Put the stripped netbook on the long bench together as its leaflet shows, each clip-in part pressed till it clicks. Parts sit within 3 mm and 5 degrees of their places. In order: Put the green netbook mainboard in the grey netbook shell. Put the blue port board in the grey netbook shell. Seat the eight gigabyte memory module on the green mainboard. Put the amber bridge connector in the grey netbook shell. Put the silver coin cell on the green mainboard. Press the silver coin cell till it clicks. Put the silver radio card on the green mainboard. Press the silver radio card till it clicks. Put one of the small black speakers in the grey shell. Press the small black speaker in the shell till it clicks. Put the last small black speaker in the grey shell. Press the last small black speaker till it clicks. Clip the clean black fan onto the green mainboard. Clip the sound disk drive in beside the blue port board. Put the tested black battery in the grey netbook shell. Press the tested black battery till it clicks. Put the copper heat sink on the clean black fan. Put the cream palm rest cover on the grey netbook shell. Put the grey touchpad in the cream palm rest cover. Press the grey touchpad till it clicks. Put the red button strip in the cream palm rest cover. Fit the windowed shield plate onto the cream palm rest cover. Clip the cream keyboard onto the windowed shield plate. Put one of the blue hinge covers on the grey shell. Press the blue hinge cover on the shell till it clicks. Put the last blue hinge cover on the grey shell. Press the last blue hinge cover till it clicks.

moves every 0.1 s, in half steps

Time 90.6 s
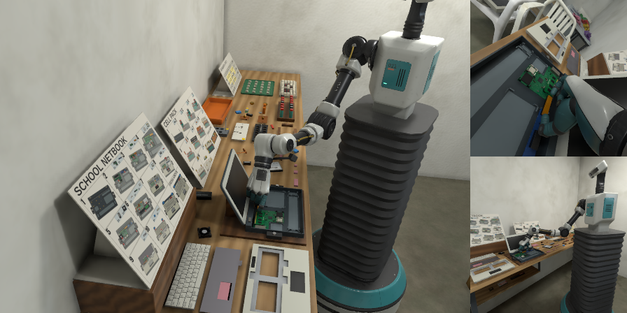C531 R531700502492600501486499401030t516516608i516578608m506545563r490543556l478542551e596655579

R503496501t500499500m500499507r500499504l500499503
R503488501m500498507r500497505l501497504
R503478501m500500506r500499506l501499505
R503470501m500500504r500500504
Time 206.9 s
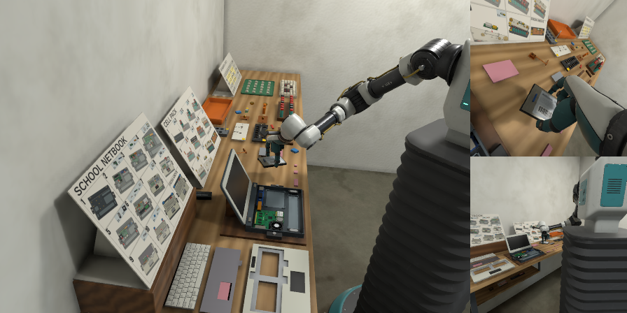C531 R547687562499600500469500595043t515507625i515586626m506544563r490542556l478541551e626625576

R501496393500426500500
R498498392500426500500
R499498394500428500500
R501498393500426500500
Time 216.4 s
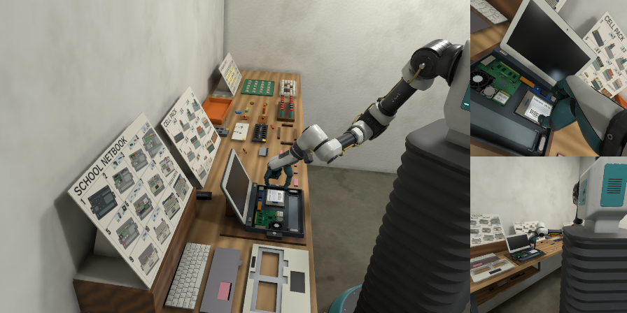C531 R547687516500600500401500514029t515516625i515578626m506543576r490540566l479539560e638643558

Rt500482501i504519501m499523541
Rt500480499i506523497m500555543
Rt500482497i506515497m501552527
Rm501534508
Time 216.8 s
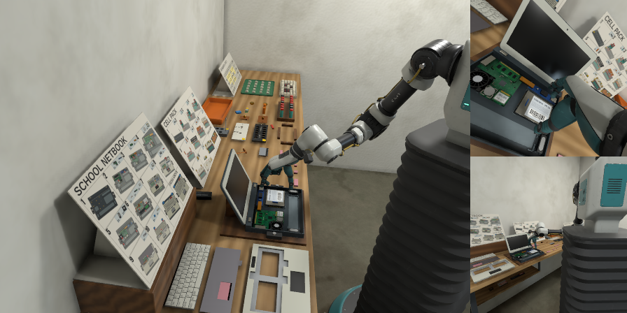C531 R547687516500600500401500514088t515494624i522604625m506590625r490540566l479539560e638643558

Rm501516500
hold
hold
Rm500502500
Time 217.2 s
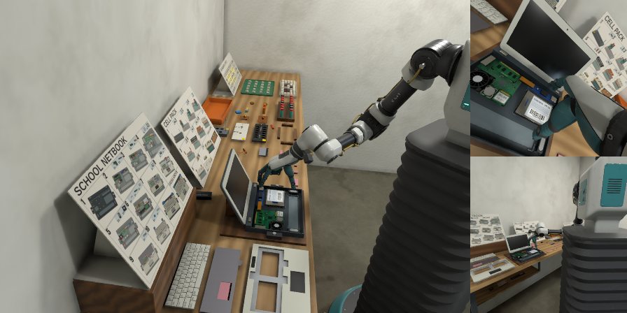C531 R547687516500600500401500514096t515488623i524606624m506606625r490540566l479539560e638643558

hold
Rt500506501i500497501m500496500
R500490494500492500500t500517502i500488501m500488500
R500480489500480500500t500516501i500486501m500488500
R501466480502464499500t500513500i500489500m500488500
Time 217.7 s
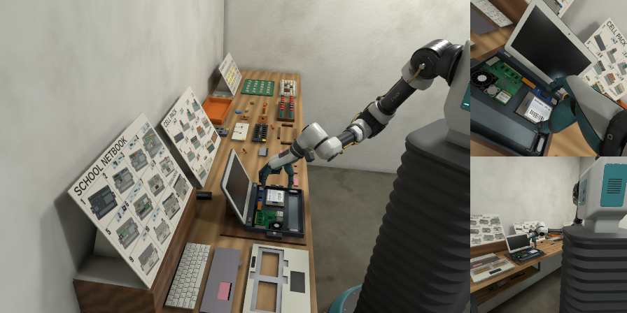C531 R547685515500600500400500506075t515504625i524592626m506595625r490540566l479539560e637642560

R500454472504450499500t500511500i500490500m500488500
R498442467504438499500i500489500m500488500
R498438465504430499500t500508500i500489500m500488500
R489438466504428499500i500496500m500495500
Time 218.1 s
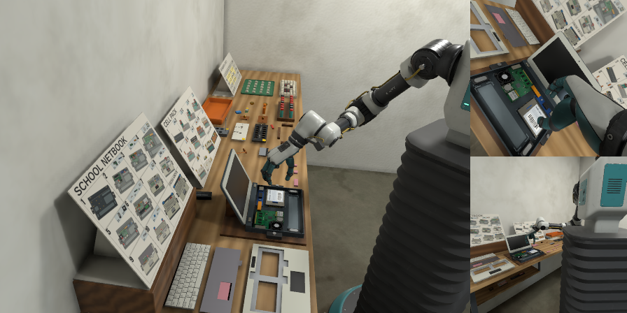C531 R546676510500600503404501471053t515513625i524581626m506581625r490540566l479539560e630634569

R475438467504428499500i500496500m500496500
R438438472504432499500
R402442479504436499500
R379446485504442500500
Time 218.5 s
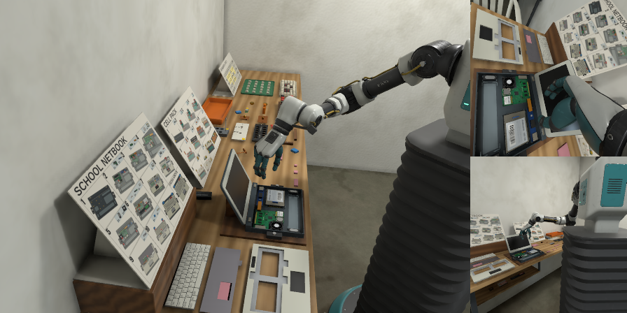C531 R534664505499600506429504430046t515516624i524577626m506577625r490540566l479539560e615624570

R378450488503446501500
R387452489503450501500
R398456489501454502500
R405458491501456504500
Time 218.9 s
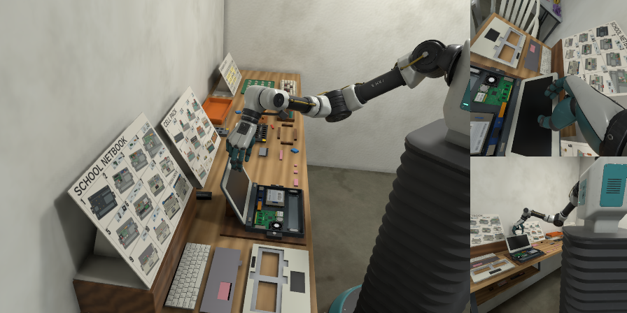C531 R514657504497600507452505412046t515516624i524577626m506577625r490540566l479539560e598623550

R418462492501460504500
R430466494503466503500
R453476494503476503500
R477484496
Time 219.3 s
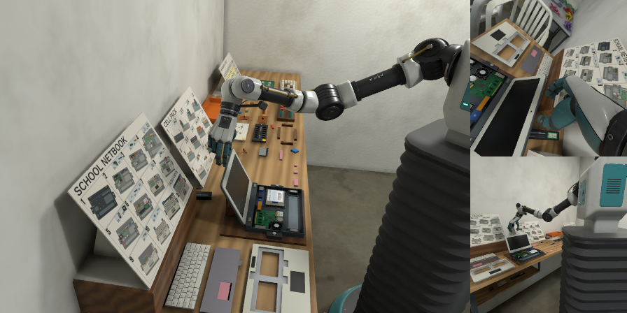C531 R499651502494600507474505404046t515516624i524577626m506577625r490540566l479539560e585612531

R498494501501496502500
hold
R505496502
hold
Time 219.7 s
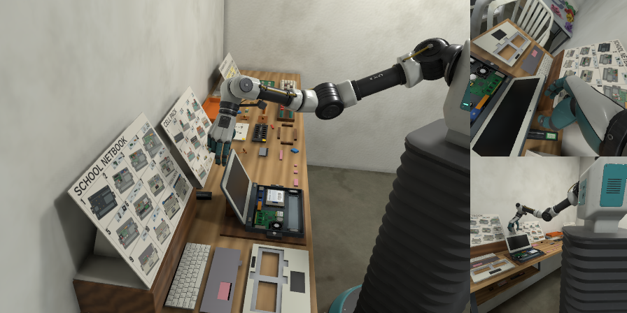C531 R499651503494600507475505403046t515516624i524577626m506577625r490540566l479539560e584610530

hold
R506496498
hold
hold
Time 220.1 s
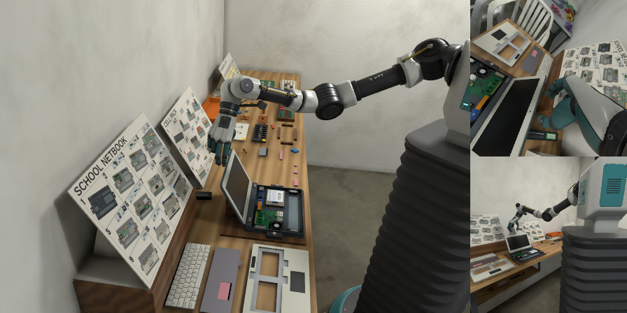C531 R499651502494600507475505403046t515516624i524577626m506577625r490540566l479539560e584611530

hold
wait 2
B500499501
B499495503
B497489505
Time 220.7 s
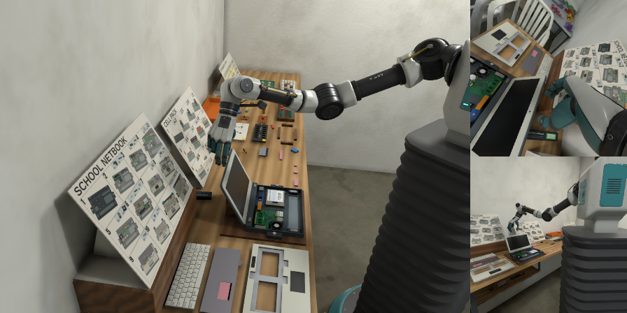C531 R499651502494600507475505403046t515516624i524577626m506577625r490540566l479539560e583611530

B495483508
B494478510
B493473513
B491469515
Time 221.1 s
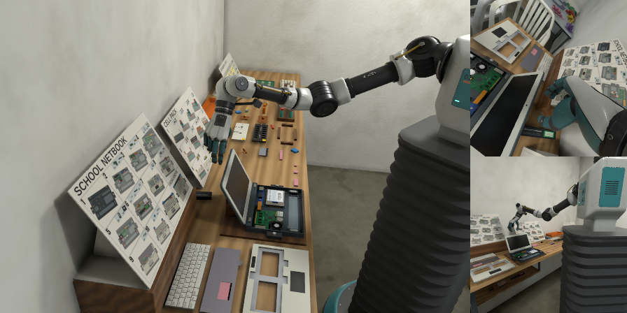C531 R495651505493600507478505403046t515516624i524577626m506577625r490540566l479539560e579611536

B490466517
B490462519
B489458520
B488457521
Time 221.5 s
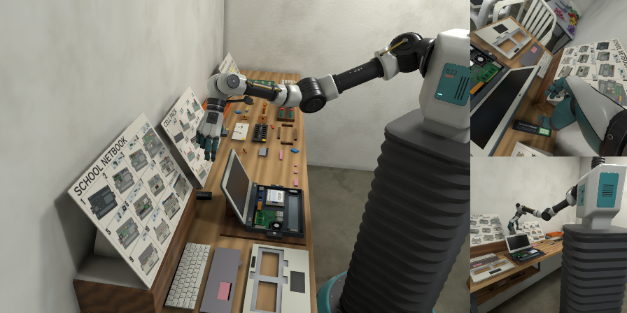C531 R488651510493600506483505402046t515516624i524577626m506577625r490540566l479539560e570611545

B488455522
B488455522
B488455522
B489456521
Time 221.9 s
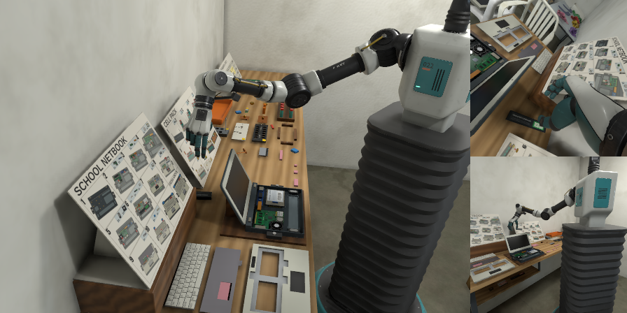C531 R479651515493600506489505401046t515516624i524577626m506577625r490540566l479539560e559611555

B489457521
B489459520
B490462519
B491465517
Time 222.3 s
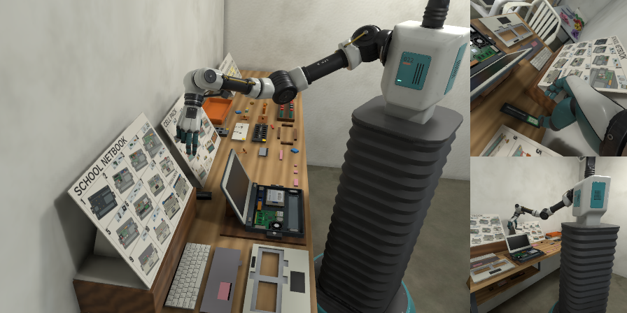C531 R471651519492600505495505400046t515516624i524577626m506577625r490540566l479539560e549611563

B492470515
B492474513
B494479510
B496484507
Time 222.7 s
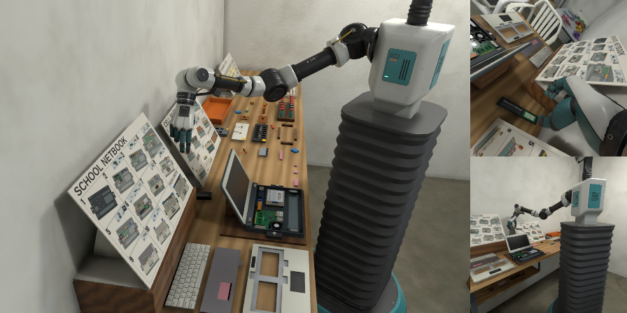C531 R465651522492600505499505400046t515516624i524577626m506577625r490540566l479539560e541611569

B498490505
hold
hold
hold
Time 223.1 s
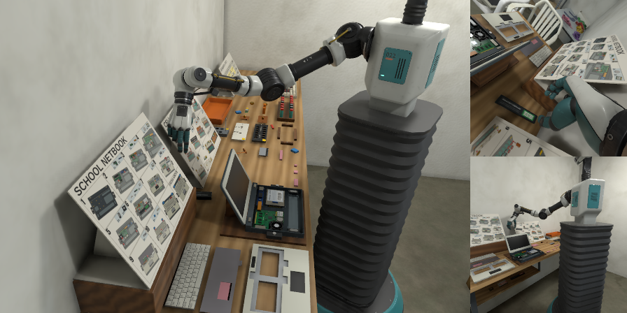C531 R464651522492600505500505400046t515516624i524577626m506577625r490540566l479539560e540611570

hold
hold
hold
hold
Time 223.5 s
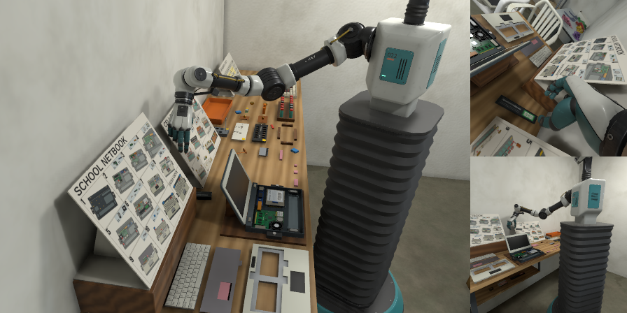C531 R464651522492600505500505400046t515516624i524577626m506577625r490540566l479539560e540611570

hold
hold
hold
R504502500e497502499
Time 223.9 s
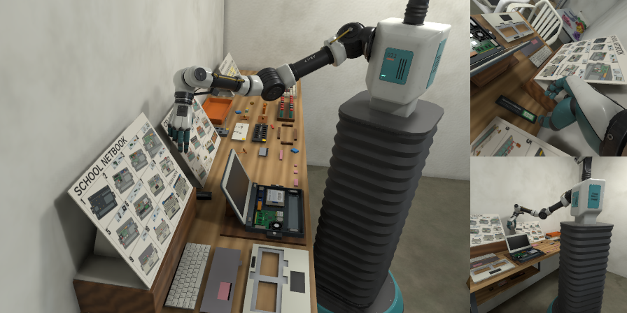C531 R464651522492600505500505400046t515516624i524577626m506577625r490540566l479539560e540611570

R503514501e497514499
R503530501e497530499
R504546500e497544499
R504556500e500550500
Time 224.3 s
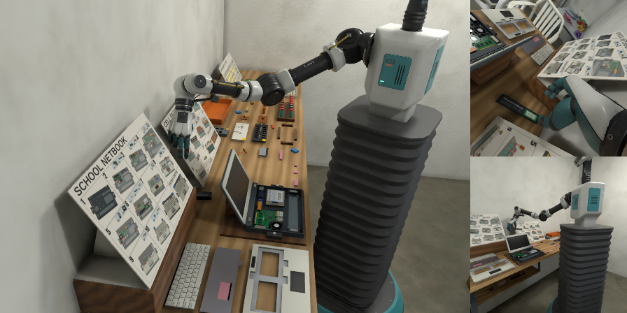C531 R464659522492600505500505400046t515516624i524577626m506577625r490540566l479539560e540616570

R504552500e498548501
R504546500e498546501
R504536500e496544501
R503538501e496544501
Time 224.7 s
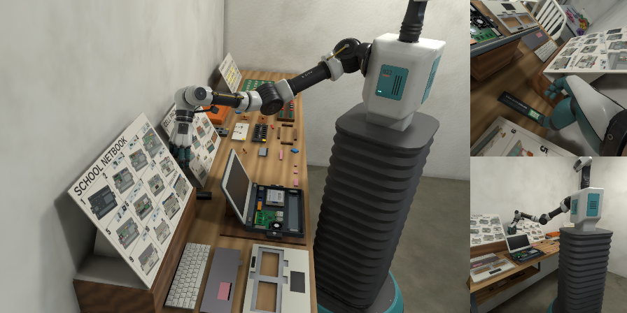C531 R464668522492600505500505400046t515516624i524577626m506577625r490540566l479539560e540626570

R503540501e496546501
R503538501e494548502
R504538500e495550504
R504540500e495550504
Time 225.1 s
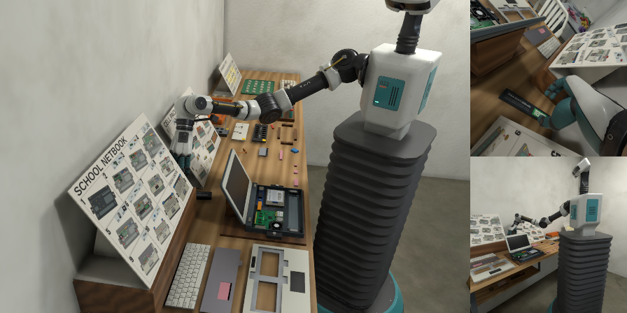C531 R464676522492600505500505400046t515516624i524577626m506577625r490540566l479539560e539635571

R504542500e495550504
R503542501e494550502
R504538500e493550505
R504526500e492546507
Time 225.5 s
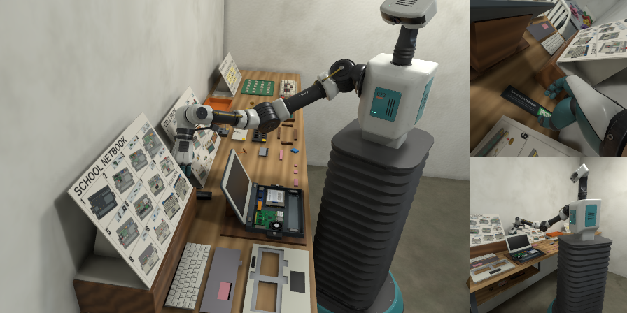C531 R464685522492600505500505400046t515516624i524577626m506577625r490540566l479539560e539645572

Re493528505
hold
hold
hold
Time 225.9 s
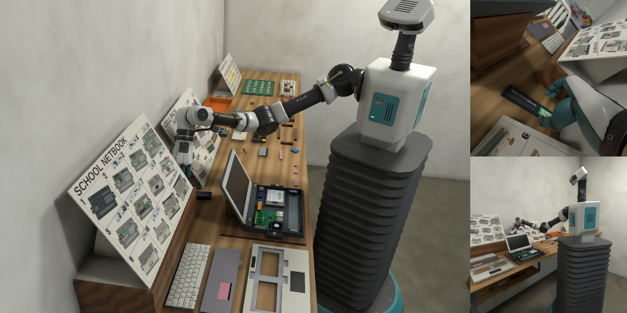C531 R464686522492600505500505400046t515516624i524577626m506577625r490540566l479539560e538649574

hold
hold
R504508499
R504514499
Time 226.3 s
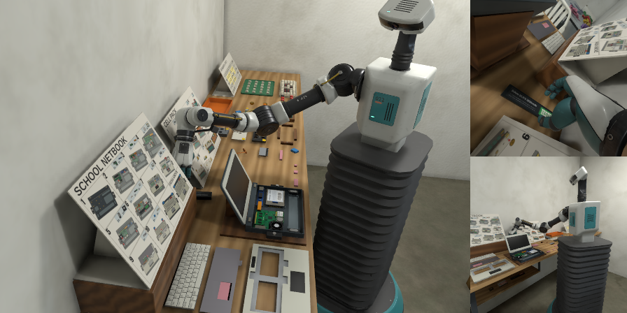C531 R464687522492600505500505400046t515516624i524577626m506577625r490540566l479539560e538649573

R506514500
hold
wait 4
R503498501
hold
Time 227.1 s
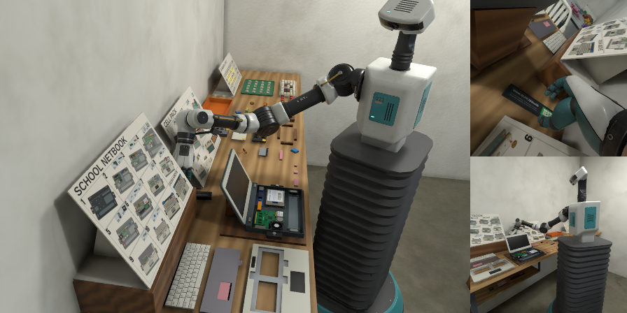C531 R464689522492600505500505400046t515516624i524577626m506577625r490540566l479539560e538650573

hold
hold
R506512500
R507530497
R508550499
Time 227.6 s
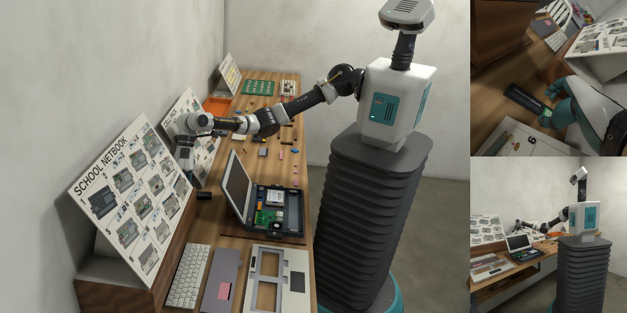C531 R465693522492600505500505400046t515516624i524577626m506577625r490540566l479539560e539651573

R506554498
R506550500
R506536500
R505520502
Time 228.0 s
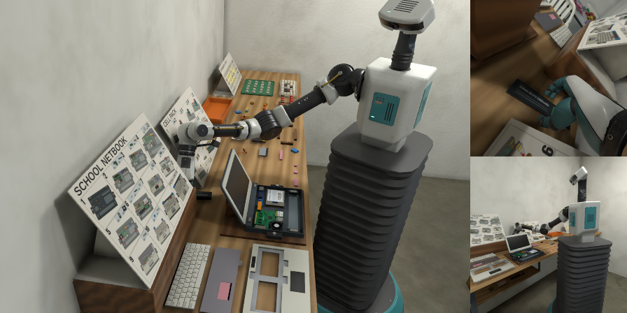C531 R465701521492600505500505400046t515516624i524577626m506577625r490540566l479539560e541653572

hold
hold
hold
R503500501
R503486501
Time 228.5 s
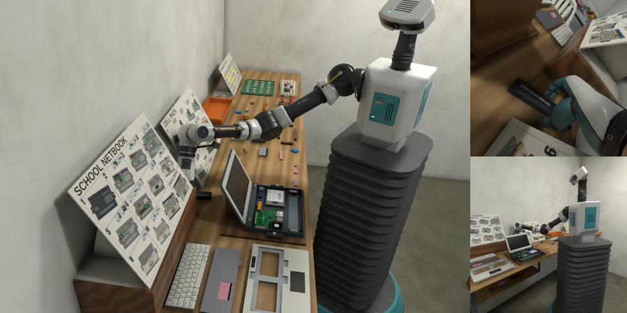C531 R465702521491599506499506400046t515516624i524577626m506577625r490540566l479539560e541654571

R504464500499500498500
R503438501500500500500
R504426500
R504436500
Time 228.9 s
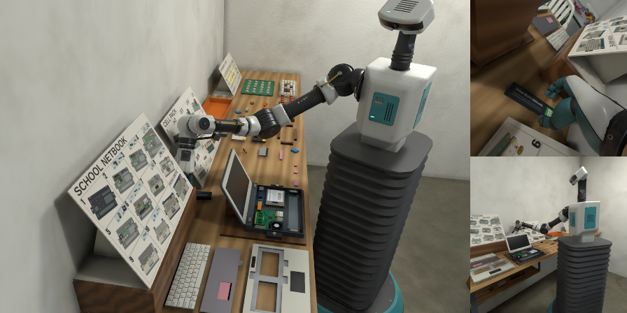C531 R465692521491599506499506400046t515516624i524577626m506577625r490540566l479539560e540652573

R504462500
hold
hold
hold
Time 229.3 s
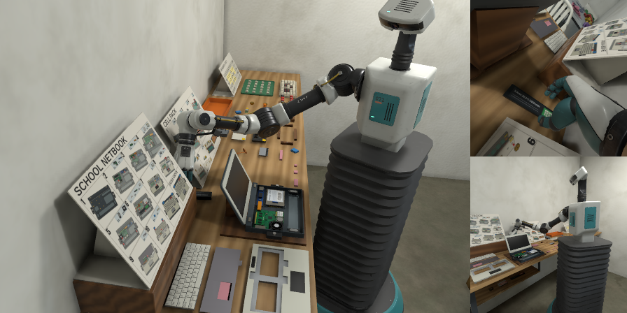C531 R465689521491599506499506400046t515516624i524577626m506577625r490540566l479539560e539651574

R504512500499500503500
R506528500498498505500
R509546501498498507500
R506552500
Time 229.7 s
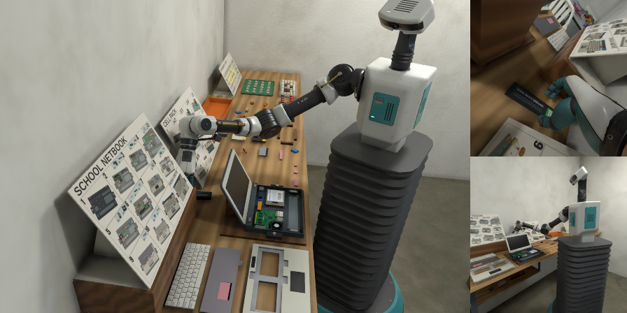C531 R466696521488599505500505400046t515516624i524577626m506577625r490540566l479539560e541653575

R506548500
R504536499
R504518500
hold
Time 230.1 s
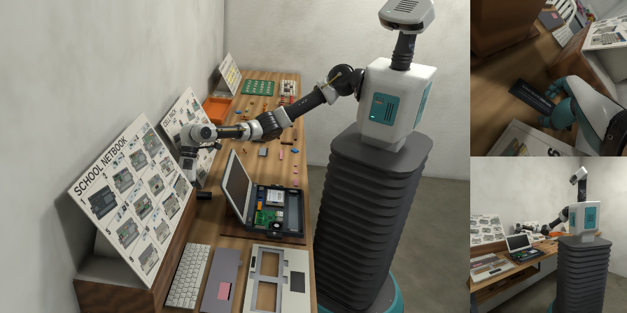C531 R466702521488599505500505400046t515516624i523577626m506577625r490540566l479539560e542655574

hold
hold
R502490499
R502484499
R504482499
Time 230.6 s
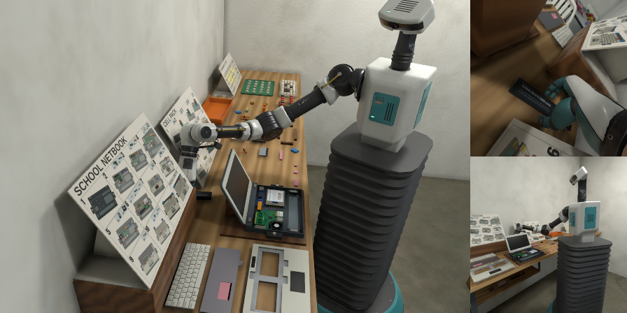C531 R466701521488599505500505400046t515516624i524577626m506577625r490540566l479539560e542655574

R504488499
hold
R504498499
R504500499
